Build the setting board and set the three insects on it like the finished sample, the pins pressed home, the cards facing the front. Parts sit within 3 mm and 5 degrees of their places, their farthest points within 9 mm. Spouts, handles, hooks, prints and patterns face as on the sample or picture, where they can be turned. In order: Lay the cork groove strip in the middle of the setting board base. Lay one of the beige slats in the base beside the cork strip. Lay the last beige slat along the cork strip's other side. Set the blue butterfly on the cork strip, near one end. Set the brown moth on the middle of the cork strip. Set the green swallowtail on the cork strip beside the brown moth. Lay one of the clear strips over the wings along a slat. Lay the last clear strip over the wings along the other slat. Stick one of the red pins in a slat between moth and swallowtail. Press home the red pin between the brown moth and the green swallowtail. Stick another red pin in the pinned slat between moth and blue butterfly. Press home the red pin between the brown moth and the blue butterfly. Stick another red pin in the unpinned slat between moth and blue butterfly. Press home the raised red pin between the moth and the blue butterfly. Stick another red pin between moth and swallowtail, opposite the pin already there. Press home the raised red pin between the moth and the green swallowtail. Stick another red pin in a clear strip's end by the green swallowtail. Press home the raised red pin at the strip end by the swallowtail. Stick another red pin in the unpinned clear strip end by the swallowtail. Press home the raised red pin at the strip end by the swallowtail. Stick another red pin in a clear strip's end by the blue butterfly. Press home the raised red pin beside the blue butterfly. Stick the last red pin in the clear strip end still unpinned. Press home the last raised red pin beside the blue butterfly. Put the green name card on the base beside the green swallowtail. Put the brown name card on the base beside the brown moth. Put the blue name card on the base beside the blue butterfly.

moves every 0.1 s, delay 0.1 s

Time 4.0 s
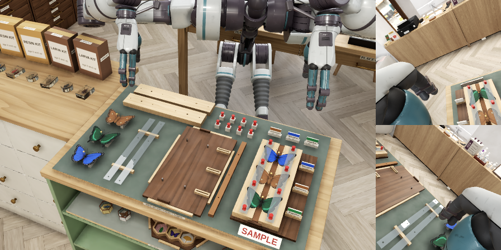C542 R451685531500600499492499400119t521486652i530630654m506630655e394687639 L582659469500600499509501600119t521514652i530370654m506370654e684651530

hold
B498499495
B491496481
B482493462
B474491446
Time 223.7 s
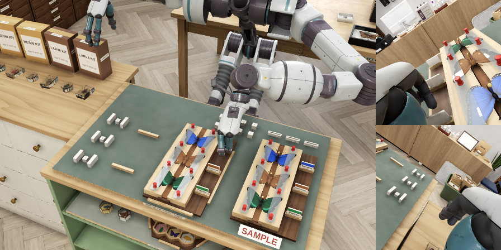C542 R416685593500600500463499407119t521486652i530630654m506630655e394687713 L528734482496599487527514595026t524475634i525410635m509446592e653698524

hold
hold
L500496500
L500489500
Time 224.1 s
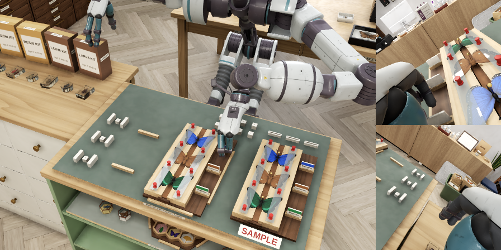C542 R416685593500600500463499407119t521486652i530630654m506630655e394687713 L528733482496599487527513595027t524475633i525409635m509446593e653697524

L500480500
L501472500501501500500
L504469502501502500500e503484500
L507470505500503500500
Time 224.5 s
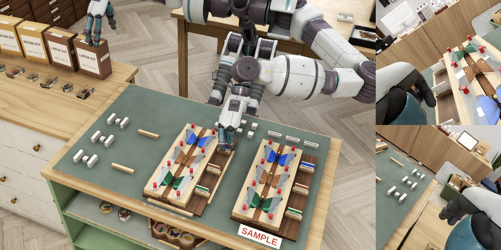C542 R416685593500600500463500407119t521486652i530630654m506630655e394687713 L529723482496599488528513595027t524475633i525409635m509446593e653693524

L512476509500504500500
L517482512500504500500
L523488515500504500500
L527493518500504500500
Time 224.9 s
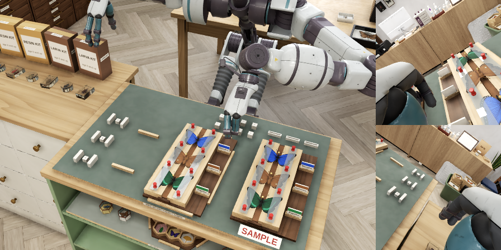C542 R416685593500600500463500407119t521486652i530630654m506630655e394687713 L535715487495599487533514593027t524475633i525409635m509446593e660690527

L529497520501504500500e534495519
L528499519501504500500
L523500515501504499500
L516501511501503499500
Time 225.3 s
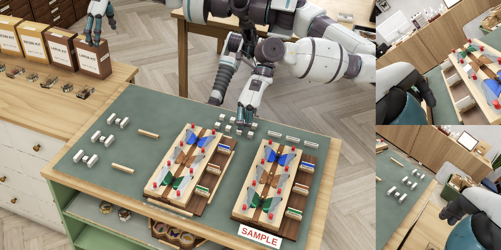C542 R416685593500600499463499407119t521486652i530630654m506630655e394687713 L546714494495599488538513591027t524475633i525409635m509446593e673688535

L509500506
L503500503500501500500
hold
hold
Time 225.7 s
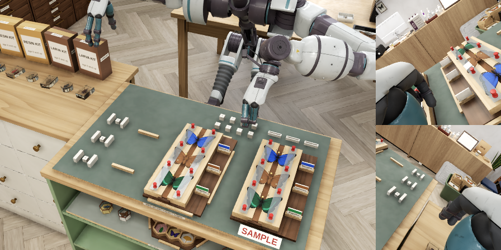C542 R416685593500600500463499407119t521486652i530630654m506630655e394687713 L549714496495599488540513591027t524475633i525409635m509446593e676688537

hold
hold
hold
hold
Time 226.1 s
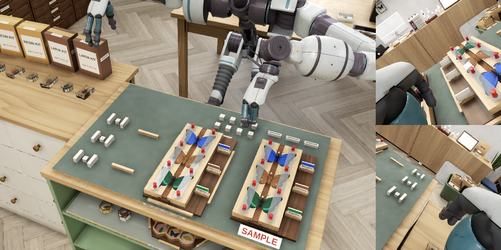C542 R416685593500600500463499407119t521486652i530630654m506630655e394687713 L549715496495599488540513591027t524475633i525409635m509446593e676688537

hold
hold
hold
hold
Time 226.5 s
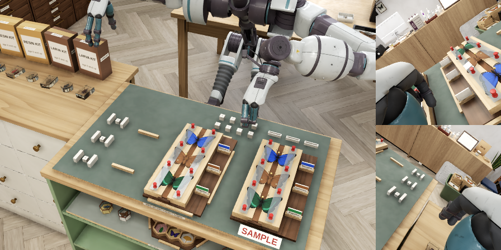C542 R416685593500600500463499407119t521486652i530630654m506630655e394687713 L549715496495599488540513591027t524475633i525409635m509446593e676688537

done
